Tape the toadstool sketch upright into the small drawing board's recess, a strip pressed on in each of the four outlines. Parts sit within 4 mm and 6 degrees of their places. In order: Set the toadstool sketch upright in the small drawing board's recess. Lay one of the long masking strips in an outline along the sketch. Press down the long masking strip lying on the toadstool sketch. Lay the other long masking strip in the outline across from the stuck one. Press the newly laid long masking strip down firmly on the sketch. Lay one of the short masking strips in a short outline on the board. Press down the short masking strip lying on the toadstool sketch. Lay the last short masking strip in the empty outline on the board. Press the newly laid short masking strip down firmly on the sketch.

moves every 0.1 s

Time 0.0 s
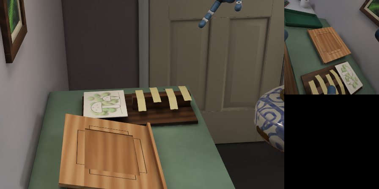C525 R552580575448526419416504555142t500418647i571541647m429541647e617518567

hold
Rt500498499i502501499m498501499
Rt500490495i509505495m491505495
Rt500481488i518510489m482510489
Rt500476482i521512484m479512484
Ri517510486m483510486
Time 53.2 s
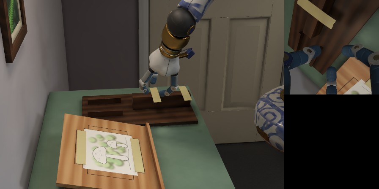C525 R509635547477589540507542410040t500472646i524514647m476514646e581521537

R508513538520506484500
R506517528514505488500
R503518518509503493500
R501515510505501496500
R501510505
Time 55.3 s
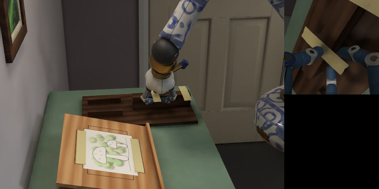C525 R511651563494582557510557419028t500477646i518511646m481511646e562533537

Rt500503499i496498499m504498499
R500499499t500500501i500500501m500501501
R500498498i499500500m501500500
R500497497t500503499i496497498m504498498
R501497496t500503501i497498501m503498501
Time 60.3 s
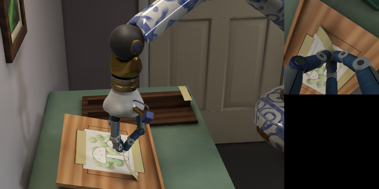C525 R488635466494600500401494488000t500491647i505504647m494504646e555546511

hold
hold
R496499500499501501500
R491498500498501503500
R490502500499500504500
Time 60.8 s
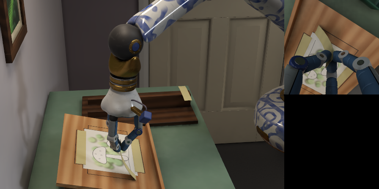C525 R487635466492600499401492489000t500491647i505504647m494504646e555546511

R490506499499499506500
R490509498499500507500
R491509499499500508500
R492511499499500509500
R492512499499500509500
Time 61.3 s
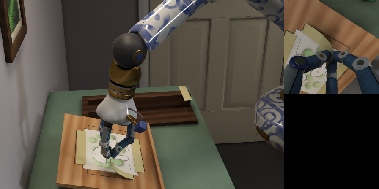C525 R481640466479598497403478489000t500491647i505504647m494504646e556546510

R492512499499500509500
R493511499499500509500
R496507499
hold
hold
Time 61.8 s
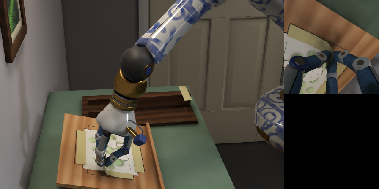C525 R478645465468595495406468490000t500491647i506504647m494504646e557545508

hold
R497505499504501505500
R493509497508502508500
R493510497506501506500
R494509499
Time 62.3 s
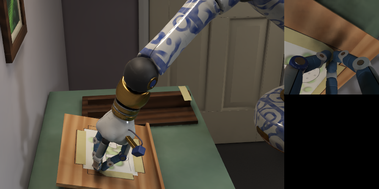C525 R475648464461592503409461488000t500491647i505504647m494504646e558548502

R496507501
R497506501t500505498i494496497m505497497
Rt500501500i498498499m502499499
R498504501t500499501i500500499m499500500
Rt500498501i501500500
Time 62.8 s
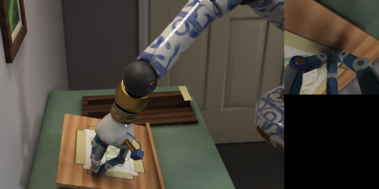C525 R474649464460592502409461488000t500492647i506505648m493505647e557549501

Rt500497500i502500499m498500499
Rt500495500i503500499m498500499
Rt500492501i507503500m495502500
Rt500485501i514506500m489505500
Rt500477502i521509500m484508500
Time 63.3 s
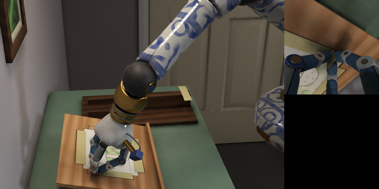C525 R474650464460592502409461488005t500490645i507506646m489507646e557549501

Rt500475502i522510500m488506500
Rt500475503i522509500m494503500
Rt500478504i512505501
Rt500483504i498499501
Rt500485505i493497501
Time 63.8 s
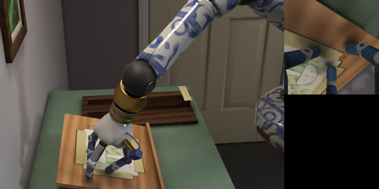C525 R474649465460592503409461488043t500471643i530516646m477513646e557549501

hold
Rt500487505
Rt500488505
Rt500488505
Rt500488505
Rt500488505
Rt500488505
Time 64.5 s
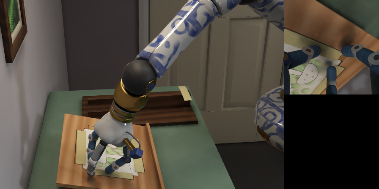C525 R474649465461592502409461488038t500472646i524513646m477513646e557549501

Rt500489505
R499507500
Rt500489504
Rt500490503
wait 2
R498501500496499500500t500489502i501501500m499501500
R497494501492498500500
R491490500494499500500
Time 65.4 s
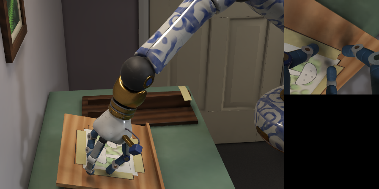C525 R474648464461592498408462489042t500468648i524514646m477513646e556547505

R484489499t500501500
R481495497t500508498
R482501498t500509498
R489505499t500506498
R495508499
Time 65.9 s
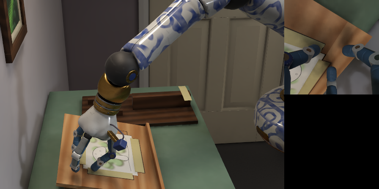C525 R465646463462592495408461490041t500471647i524514646m476514646e552553506

R507508501
R516508502
R521508502
R521507503t500494502
R521507503
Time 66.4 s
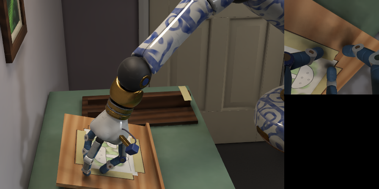C525 R473649464461592495409461490037t500477645i524514646m476514646e556548505

R522507502t500492503
R522507503
R521508503t500491503
R521508503t500491503
R520508503t500490503e507493499
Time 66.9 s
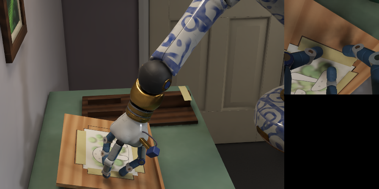C525 R484651466461592495409461490038t500475645i524514646m476514646e561542504

R513506501
Rt500490503
Rt500489503
hold
R501503501t500489503
R502500501t500489503
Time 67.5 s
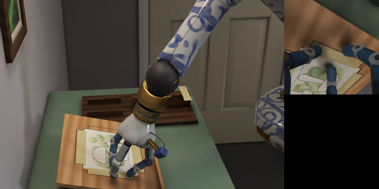C525 R487652466461592495408461490039t500473646i524514646m476514646e563541504

R503496502500499500500t500489503
R506490506502497500500t500492503
R510483513504495501500t500500501
R516480524507490502500t500507498
R521480535510486502500t500508497
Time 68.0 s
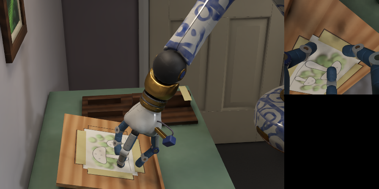C525 R491647470461592496410461482045t500464649i524514646m476514646e568534508

R524482545513482502500t500506498
R526485550516479502500t500503499
R527486552517478501500
R528486553517478501500
R527487553518479499500
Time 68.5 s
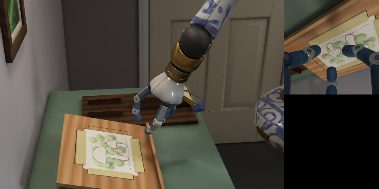C525 R504637496456590505426467441040t500472647i524514646m476514646e584521519

R527490554520479496500
R527494553522480491500
R527497553524480487500
R527500554525481482500
R526503554524482479500
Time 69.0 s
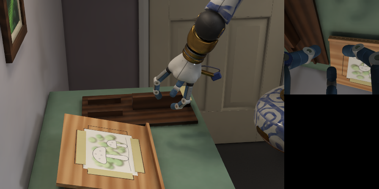C525 R519634526463590523455505411040t500472647i524514646m476514646e593516528

R526504553523482478500
R526505552522482477500
R524508549520483477500
R519511543517486479500
R513515531512491485500
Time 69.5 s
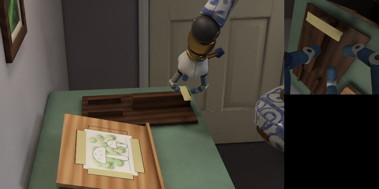C525 R534637556489585552501552415040t500472647i524514646m476514646e587518531

R508517520507495491500
R504514510503498496500
R502510505
R500506502
R500502500
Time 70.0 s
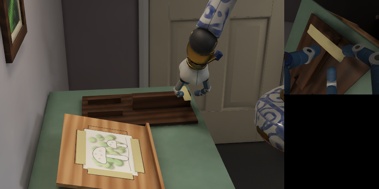C525 R536644562493582557509557418040t500472647i524514646m476514646e580521530

hold
hold
R499507506500499500500
R499514511
R499515510t500504499i496498499m504497499
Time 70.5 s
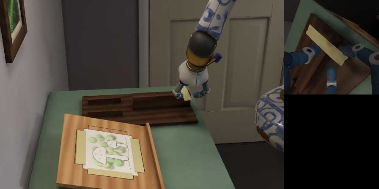C525 R536646564493582557510557418040t500472647i524514646m476514646e577523530

R499512507t500502500i499499500m501499500
R500508503t500501500i499499500m501499500
R500504501t500504499i495497499m505497499
Rt500500501i501500500m500501500
Rt500503499i497498499m504498499
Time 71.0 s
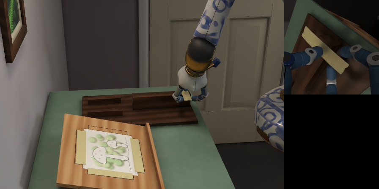C525 R535651566493582556510557418031t500476646i521512646m480512646e573525530

Rt500500501i500500501m500500501
Rt500501500i499500500m501499500
Rt500504499i495498499m505497499
Rt500501500i500501500m500500501
Rt500503499i497498499m504498499
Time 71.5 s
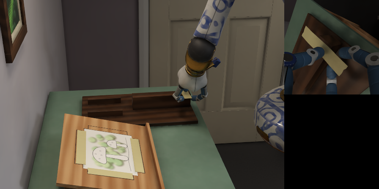C525 R535651566493582556510557418026t500478646i518511645m483510646e574525530

R500499499t500500501i501500501m500500501
R500498498m501499499
R501497497t500503499i496498499m505497498
R501497496t500504500i497498500m503498500
R501497496t500504500m502499501
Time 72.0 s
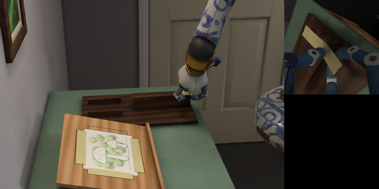C525 R536650565493582557510557418020t500481646i517510645m486508645e575524530

R500498496t500503501i498499501m501499502
R500499495t500504501i497499501m503498501
R500499495t500504500i497498500m504498500
Rt500505500i496498500m505497500
Rt500506500i496497500m505497500
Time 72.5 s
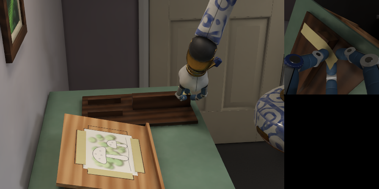C525 R536649563493582557510557418011t500487647i513508646m489506647e575524529

Rt500505500i496498500m505497500
Rt500505500i496498500m505497500
Rt500501499i496498500m505497499
R501499500t500500499i496497500
Ri496497500
